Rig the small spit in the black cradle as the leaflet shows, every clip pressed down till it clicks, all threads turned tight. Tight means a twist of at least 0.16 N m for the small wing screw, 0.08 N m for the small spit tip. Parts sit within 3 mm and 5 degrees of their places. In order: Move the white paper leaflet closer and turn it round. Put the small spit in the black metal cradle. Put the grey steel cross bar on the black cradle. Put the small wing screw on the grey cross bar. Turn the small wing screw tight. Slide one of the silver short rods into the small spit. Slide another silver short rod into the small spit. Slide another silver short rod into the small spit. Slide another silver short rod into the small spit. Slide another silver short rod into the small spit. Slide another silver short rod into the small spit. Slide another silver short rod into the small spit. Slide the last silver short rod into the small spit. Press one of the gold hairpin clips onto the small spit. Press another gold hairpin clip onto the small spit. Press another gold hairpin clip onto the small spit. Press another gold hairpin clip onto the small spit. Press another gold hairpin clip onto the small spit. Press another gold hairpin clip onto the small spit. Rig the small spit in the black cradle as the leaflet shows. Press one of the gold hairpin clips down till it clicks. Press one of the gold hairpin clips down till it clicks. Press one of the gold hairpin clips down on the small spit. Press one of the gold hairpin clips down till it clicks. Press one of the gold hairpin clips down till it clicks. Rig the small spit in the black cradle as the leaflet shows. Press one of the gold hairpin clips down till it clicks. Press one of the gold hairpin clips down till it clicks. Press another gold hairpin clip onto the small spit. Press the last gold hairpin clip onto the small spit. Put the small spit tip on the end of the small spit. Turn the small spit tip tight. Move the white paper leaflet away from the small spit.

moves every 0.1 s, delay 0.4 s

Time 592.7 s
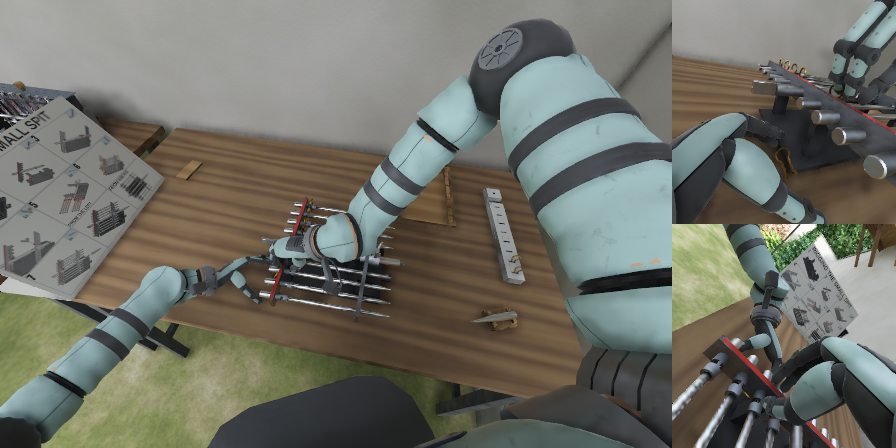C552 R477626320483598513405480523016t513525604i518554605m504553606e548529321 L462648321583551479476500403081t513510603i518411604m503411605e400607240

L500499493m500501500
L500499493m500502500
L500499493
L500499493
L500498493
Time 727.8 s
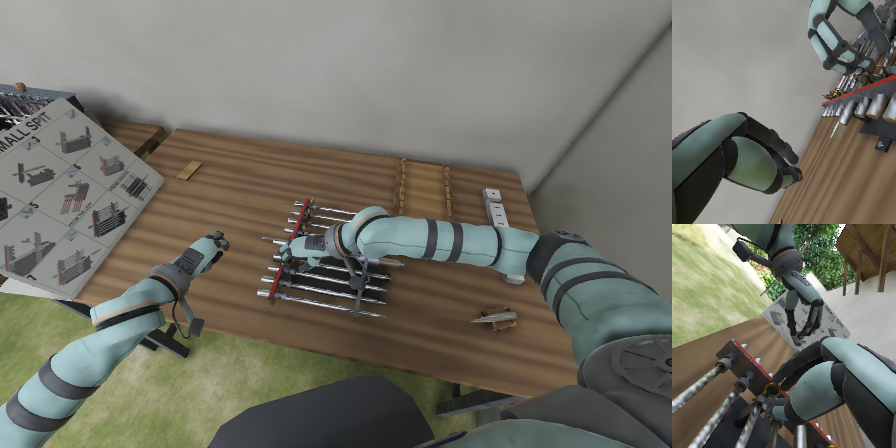C551 R481626320466594505407466514018t512524605i517555606m504555605e590590303 L443619324500579562456555429003t513469604i518453605m503453605e392607220

hold
Rm499500500
hold
hold
hold
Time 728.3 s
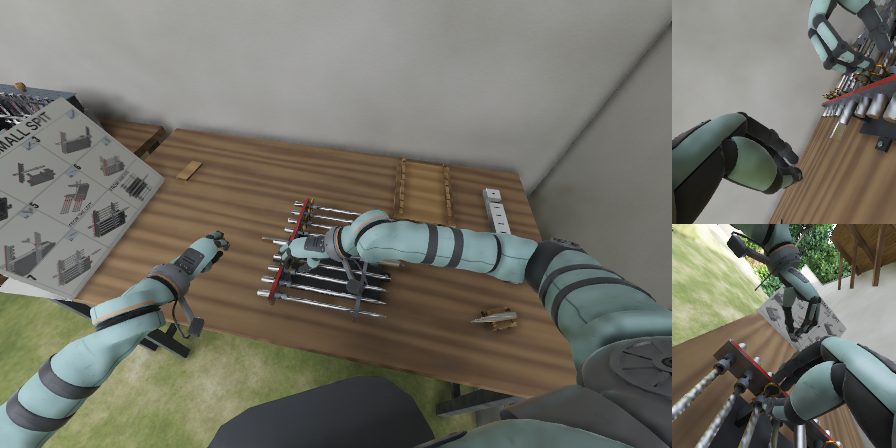C551 R481626320466594506408466517018t512524605i517555606m504554605e590592301 L443619324500579562456555429003t513469604i518453605m503453605e392607220

hold
R500498500500501500500
R500497500500502500500
R499495499500502499500
R498494499500501497500
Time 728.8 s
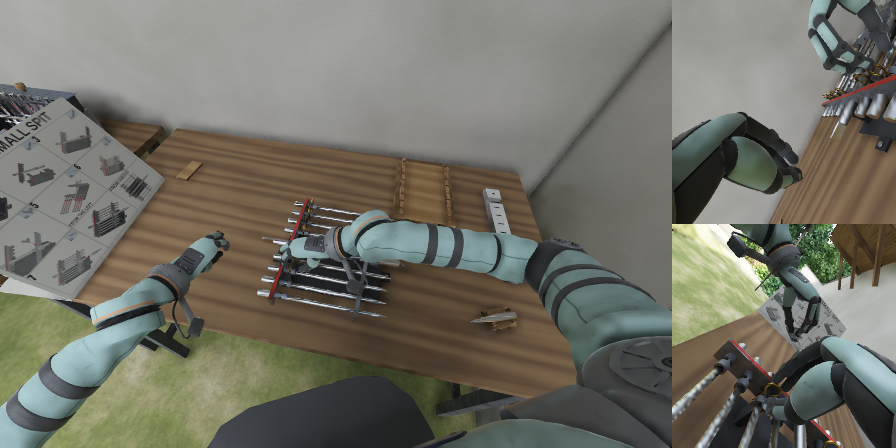C551 R481626320466594506408466517018t512524605i517555606m503555605e590592301 L443619324500579562456555429003t513469604i518453605m503453605e392607220

R494492500499499492500
R490491501497499486500
R488492502496499483500
R487494503497499482500
R488497502497499482500
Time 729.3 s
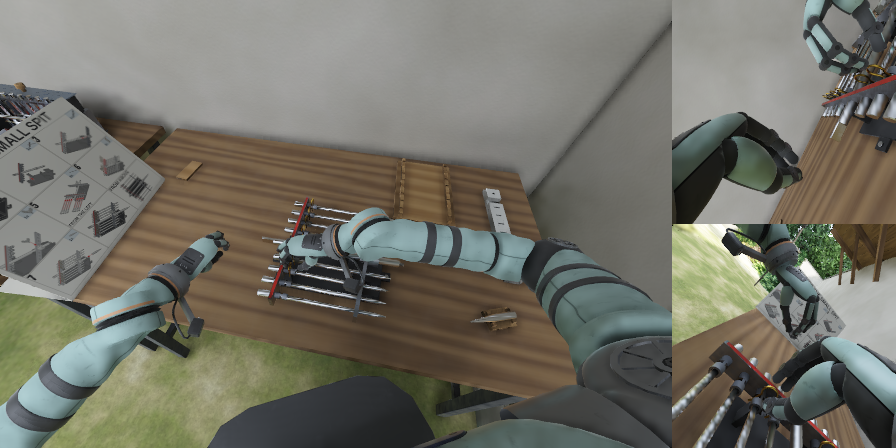C551 R480624320470595507407469520018t512524605i517555606m503555605e588592301 L443619324500579562456555429003t513469604i518453605m503453605e392607220

R489499501497499484500
R493499501498500490500
R498500500499500496500
R501500499500500499500
hold
